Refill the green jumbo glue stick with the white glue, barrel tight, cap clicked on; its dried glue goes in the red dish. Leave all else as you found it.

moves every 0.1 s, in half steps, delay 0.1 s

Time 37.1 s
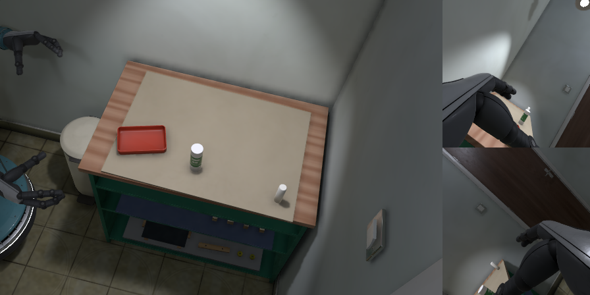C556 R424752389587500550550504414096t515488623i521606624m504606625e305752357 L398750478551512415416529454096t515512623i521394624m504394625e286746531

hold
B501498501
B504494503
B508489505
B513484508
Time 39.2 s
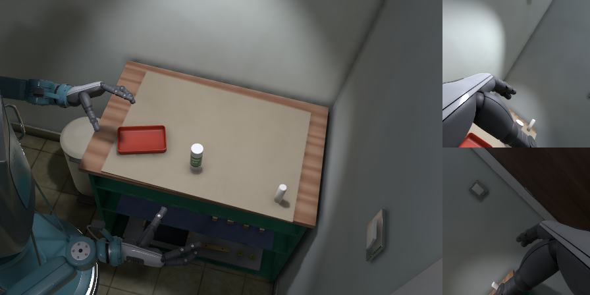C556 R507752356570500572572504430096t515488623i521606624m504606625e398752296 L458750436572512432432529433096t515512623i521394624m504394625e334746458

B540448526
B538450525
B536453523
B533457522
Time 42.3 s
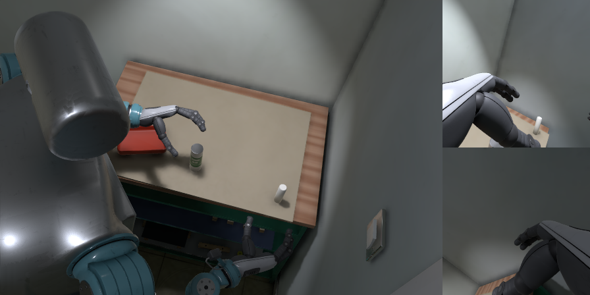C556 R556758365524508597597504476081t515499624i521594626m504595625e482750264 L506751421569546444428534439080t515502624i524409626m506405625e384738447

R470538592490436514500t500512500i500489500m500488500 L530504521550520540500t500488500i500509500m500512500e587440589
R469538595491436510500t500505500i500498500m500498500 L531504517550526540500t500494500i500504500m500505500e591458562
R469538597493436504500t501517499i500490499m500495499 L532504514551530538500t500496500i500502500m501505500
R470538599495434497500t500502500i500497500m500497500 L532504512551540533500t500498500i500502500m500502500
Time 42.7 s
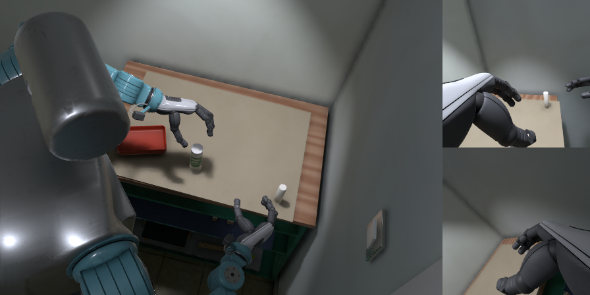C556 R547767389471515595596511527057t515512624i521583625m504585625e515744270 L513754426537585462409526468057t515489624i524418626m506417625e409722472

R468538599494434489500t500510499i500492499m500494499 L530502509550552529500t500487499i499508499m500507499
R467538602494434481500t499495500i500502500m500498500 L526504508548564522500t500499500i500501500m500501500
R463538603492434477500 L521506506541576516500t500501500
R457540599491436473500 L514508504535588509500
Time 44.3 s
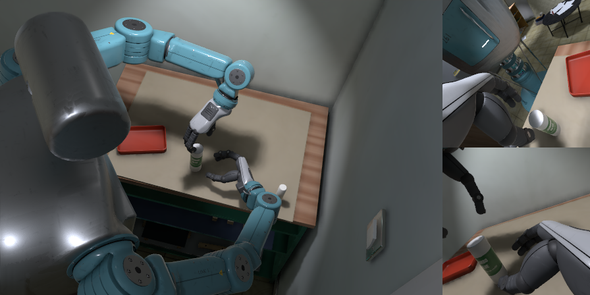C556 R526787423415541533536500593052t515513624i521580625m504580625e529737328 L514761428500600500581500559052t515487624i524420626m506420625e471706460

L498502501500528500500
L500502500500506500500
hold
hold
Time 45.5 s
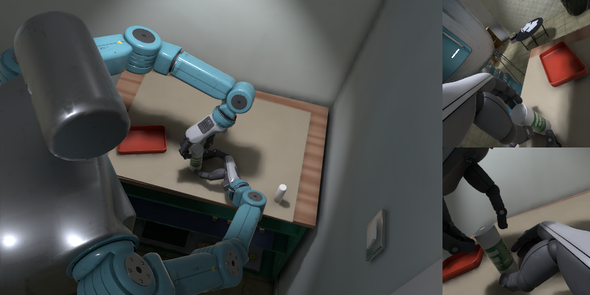C556 R516792427415541533536500593041t515519624i521574625m504575625e523740332 L513777428500600500588500548040t515481624i524426626m506426625e472712456

R485506507t500504500i500496500m500496500 L500526500t500496500i500506500m500505500
Rt500504500i500496500m500496500 L500506500t500496500i500506500m500505500
Rt500504500i500496500m500496500 Lt500496500i500506500m500505500
Rt500504500i500496500m500496500 Lt500496500i500501500m500505500
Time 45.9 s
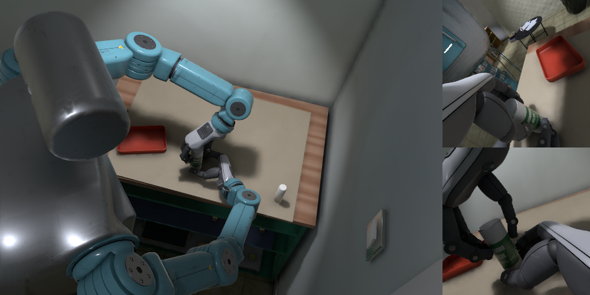C556 R514793428415541533536500593033t515522624i521570625m504571625e522741333 L513781428500600500588500548031t515478624i524432626m506432625e473713455

Rt500499500i501500500m500501500 Lt500497499i500503499m500501499
Rt501510498i500494499m500498500 Lt501484496i499509497m500507497
R499502498t502523494i499486496m500494498 Lt502473492i498515496m499512495
Rt503533488i499479493m500489496 Lt503471491i498515496m499513495
Ri499479493 Lt503471491i498515496m499513495
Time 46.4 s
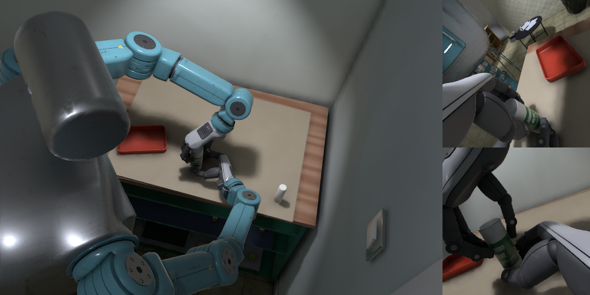C556 R514793428415541533536500593029t515526624i521568625m504570625e522741332 L513781429500600500588500548027t515476624i524434625m506434625e472713455

Rt503532488i499478492m500488496 Lt503471490i498515495m500513495
Rt503531488
R502502499500504500500 L500500500500488500500e496494508
R500502500500514500500 L500500500500460500500
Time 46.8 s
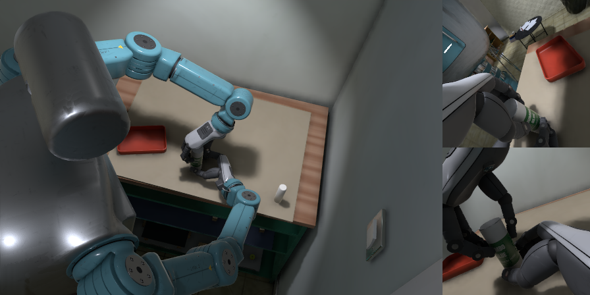C556 R514793428415541533536500593028t515526624i521568625m504569625e522741332 L513781429500600500588500548026t515476624i524434625m506434625e472713455

R499502498500526500500 L500500500500430500500t505468489i497517495m499515494
R498502494500534500500 L499498498500406500500t508467487m499516493
R496502495500540500500 L499498498500392500500t512467488e420510557
R494502496500542500500 L500500500498388501500
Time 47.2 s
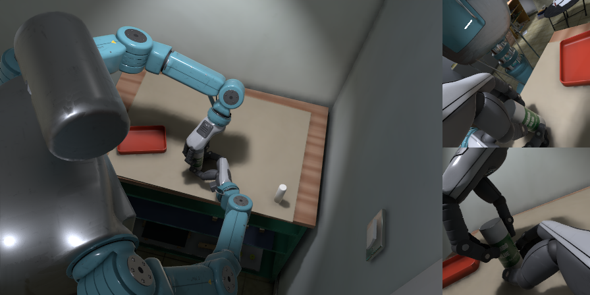C556 R514793428423542548553500585028t515526624i522568625m504569625e521747319 L513781428500600501548499588026t510475624i525436626m506434625e460715465

R494502496501542502500 L498500501497386499500
R496502495501540502500 L498500501500386500500e403496545
R496500495500538500500 L499502503500390500500
R496500495500536500500e497502486 L499502503500400500500i497518493m500515494
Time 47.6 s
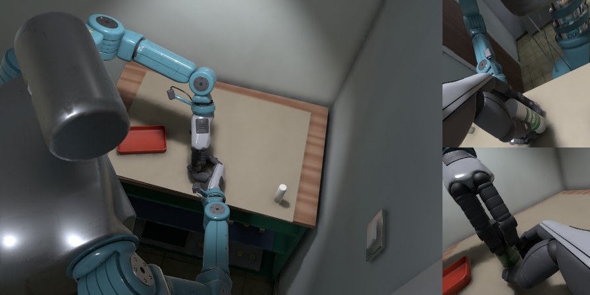C556 R513793428440541569575500566028t515526624i521568625m504569625e521748312 L513780428499600501467499594026t516476624i524434626m505435625e441715474

R497502497500534500500 L496502499500408500500e438508510
R497502497500534500500 L497502497500410500500e440542491
R497502497500534500500 L499502496500408500500e444574471
R495502497501534502500 L498502501502402499500e455586454
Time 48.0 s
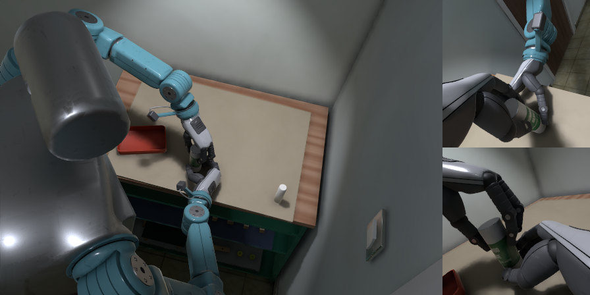C556 R513793427457541580588500547028t515526624i521567625m504569625e518750310 L513780428499600500419499558026t517475624i524434626m505435625e432718474

R496502499500536500500 L499502503502394499500
R496500499500540500500 L501502502502388499500
R494500500500540500500 L501500502502386499500t503467488
R494500502500538500500 L500500500503392501500t501481495i498510497m500508497
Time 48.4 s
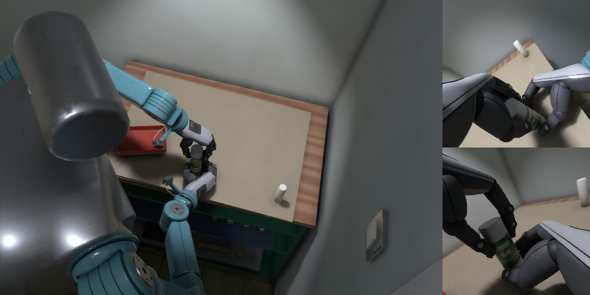C556 R513793427483541589598500519027t515526624i521567625m504569625e506756312 L513780428500600499403500476026t517475624i525434626m506435625e428739460

R494500502500532500500 L500500500503406501500t500498500i500501500m500501500
R494500502500522500500e469506521 L500500500503432501500t500501500i500499500m500499500
R496500501500512500500 L500500500503466501500t501501500i500498500m500498500
Lt501501500i500498500m500498500
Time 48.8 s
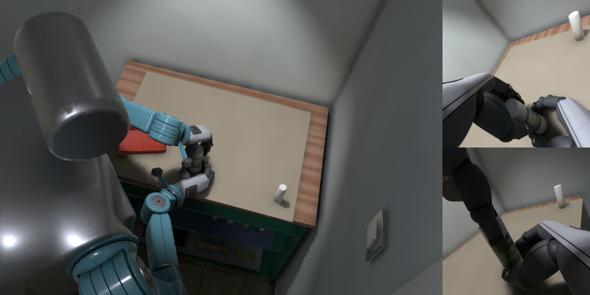C556 R513793427501542591600500498027t515526624i521567625m504569625e498757316 L513780428500600499433500426030t516478625i525433626m506433625e435747448

Lt501501500i500497500m500497500
R500502500500494500500 L500500500500514500500t501506499i500492500m500492500
R503502501500484500500 L500502500500544500500t500508499i499490500m500491500e476478542
R504500501500474500500 L500502500500574500500t499506500i499493500m501493500
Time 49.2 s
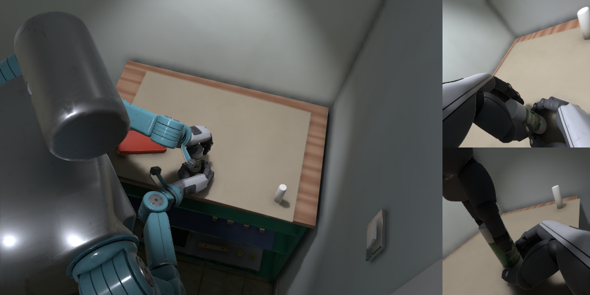C556 R513793427499542591600500501027t515526624i521567625m504569624e500757315 L513780428500600500428500430039t517482624i525427626m506428625e433745451

R506500500501466502500 L500500500500596500500t499502500m501496500
R507500502501462502500 L500498500500608500500
R507502502500460500500 L497500499500614500500t499499500e478420573
R507502502500462500500 L498500501498610501500
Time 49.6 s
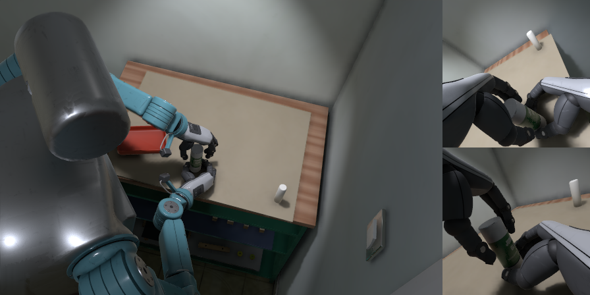C556 R513793427480542589598500522027t515526624i521567625m504569624e509755311 L513780428499600501401499484049t516486624i524422626m507422625e427736463

R506500500500466500500 L501498502497600499500e520428546
R504500501500468500500 L501498502497592499500t500499500
R505500503500468500500 L501498504498590501500
R506500504500468500500 L503498501498594501500
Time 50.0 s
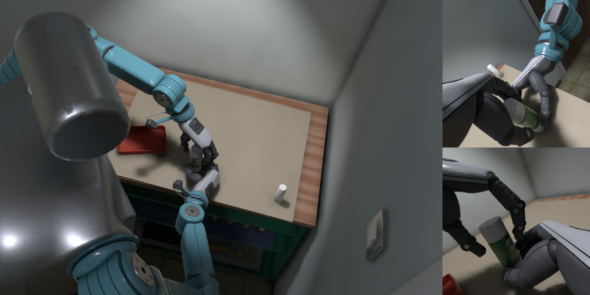C556 R513793427458542580588500547027t515526624i521567625m504569624e518750310 L512780428500600501417499556048t515485624i524422626m507422625e430722473

R506500504500466500500 L502498499497598499500
R506500504500464500500 L502500499497606499500
R504502505501462502500 L502500499500612500500
R504502505501460502500 L501498497500614500500
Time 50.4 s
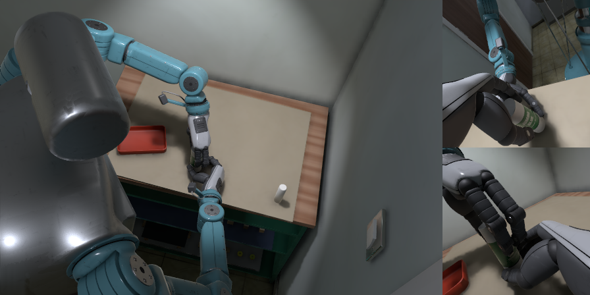C556 R514793428436542565571500570027t515526624i521567625m504569624e521748314 L513780429500600500486500599048t515485624i524422626m507422625e448720469

R503502503500460500500 L499498498500614500500e598484454
R504502505500460500500 L500500500500614500500
R502502506500464500500 L501500502502604499500t500495500i500506500m500505500e579476452
R501500504500470500500 L501500502503590501500
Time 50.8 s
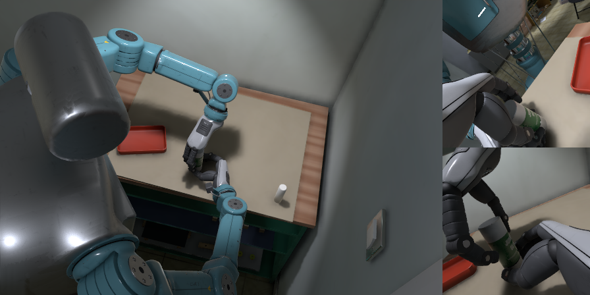C556 R514793428420541544548500588027t516526624i521567625m504569624e522744326 L513780428500600499564501577048t515485624i524422626m507422625e467716459

R499500503500478500500 L499500503503564501500i500506500m500505500
R499500503 L500502500502530499500t500496500i500507500m500505500
Lt500496500i500506500m500505500
Li500507500m500505500
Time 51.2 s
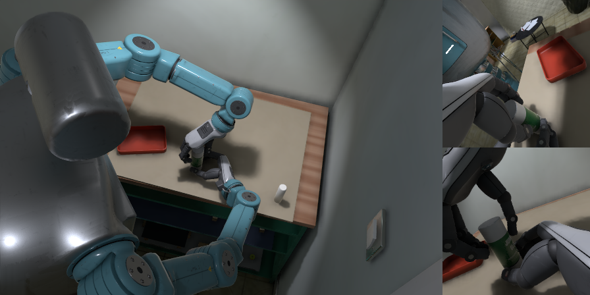C556 R514793428415541533536500593027t515526624i521567625m504569624e521741332 L513780429500600500588500548035t515479624i524431626m507429625e472715455

Lt500501500i500507500m500505500
L500500500i500502499m500505500
Lm500505500
R500502500500506500500 L500500500500482500500t500497500i500504499m500501500
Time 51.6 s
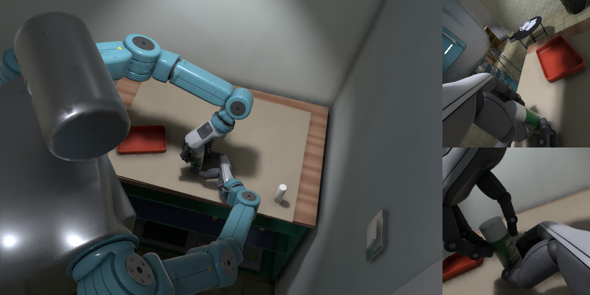C556 R514793428415541533537500593027t516526624i521567625m504569624e521741332 L513780428500600500588500548031t515481624i524435626m507434626e472715455

R497502499500516500500 L500500500500452500500t501485497i499510498m500505498
R497502497498526501500 L500500500500424500500t502474494i498514497m499509496
R496502495498534501500 L502500499500404500500t503474493i498513496m499511495e438510546
R496502493500538500500 L501500497500392500500t503474493i497514496m499512495
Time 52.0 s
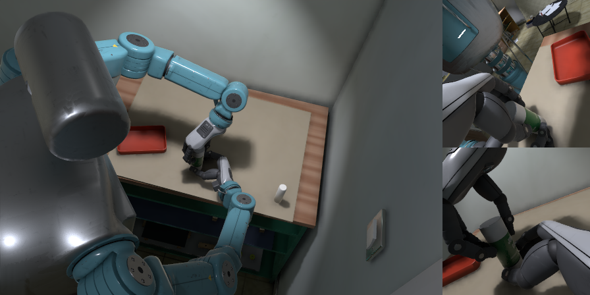C556 R514793428421541544549500587027t515526624i521567625m504569624e521746322 L513780428500600501561500579027t514478624i524437626m506435625e463717462

R494502494500540500500 L501500497500388500500t503473492i497515495m499513495
R492502496500540500500 L502500499500388500500t504470491i497516494m499514494e404506547
R492502496500540500500 L503500501499386498500t504467489i497518493m500516493
R492500496501540502500 L501500502499390498500t505466488
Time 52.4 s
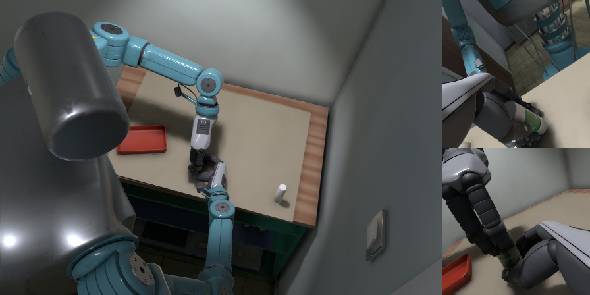C556 R514793428434542563569500572027t515526624i521567625m504569624e521748314 L513780428500600501494499600026t514478624i524438626m506435625e449718469

R494500494501538502500e496504489 L501502502498396501500
R494502496500536500500e480512492 L502502499498402501500e435532495
R494502496500534500500 L501502497500402500500e434572467
R494500496500536500500t502532488i499479493m501489497 L500502500500398500500e445588449
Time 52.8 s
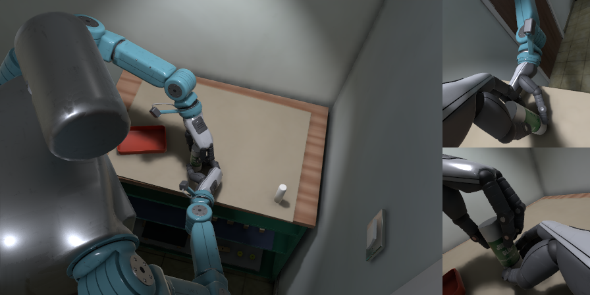C556 R513793428454542579586500550027t515526624i521567625m504569624e521748311 L513780428499600500426499567026t514478624i525438626m507435625e433721473

R495500497500538500500 L501500504500392500500
R496500499500538500500 L501500504502386499500
R496500499500540500500 L501500504502384499500
R496500499502538499500 L501498502502388499500
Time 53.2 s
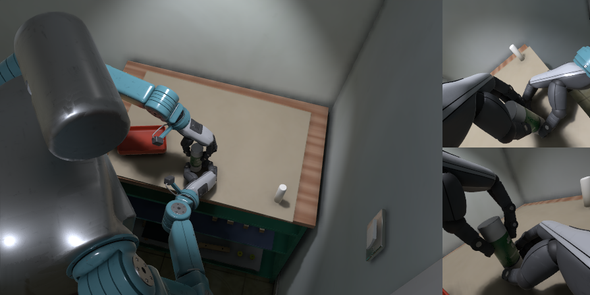C556 R513793428477542588597500525028t515526624i522567625m504569625e512753312 L513780428500600500400500495026t515478624i525438626m507435625e425738462

R494502500502534499500e453514524 L501496502503402501500
R496502501500528500500 L500494500501420502500
R498502501500516500500 L500494500501452502500
hold
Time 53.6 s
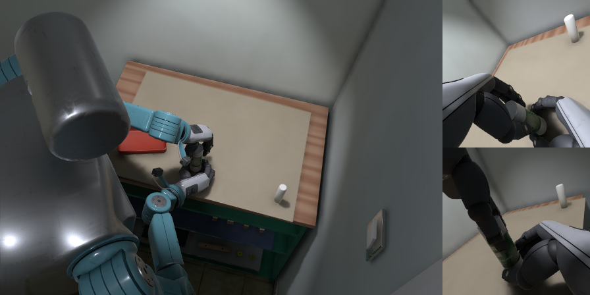C556 R513793428500541591600500500028t515526624i522567625m504569625e502756316 L513779429500600499429500430026t515478624i525438626m507435625e433750445

Lt506466487
hold
Lt504473492i497514495m498513495
L499500498t501491499i499505499m499504499
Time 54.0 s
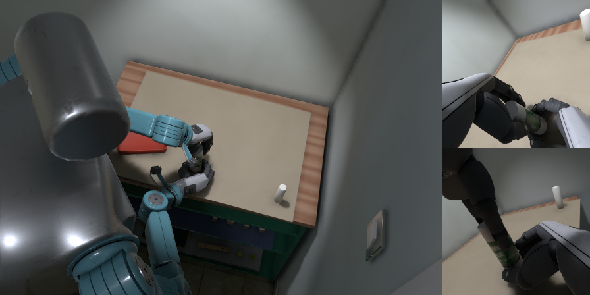C556 R513793428502541591600500498028t515526624i522567625m504569625e501757317 L513779429500600500434500425026t515478624i525438626m507435625e434751443

L499504498t499501500i500499500m500499500
L500504500t499501500i500499500m501499500
Lt500501500i500498500m501498500
Lt500502500i500498500m501498500
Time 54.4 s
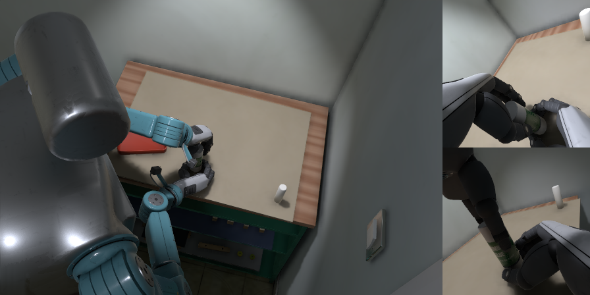C556 R513793428502541591600500498027t515526624i522567625m504569625e501757317 L514779429500600500434500425030t515480625i526436626m507434626e434751443

R498500501500498500500 L500502500500504500500t500504499i500493499m500494499
R500500500500490500500 L500502500500526500500t500507499i499486499m499489499
R503502501500482500500 L500500500500554500500t500505500
R506502500500474500500 L500500500500578500500t500501500m499494500e461458570
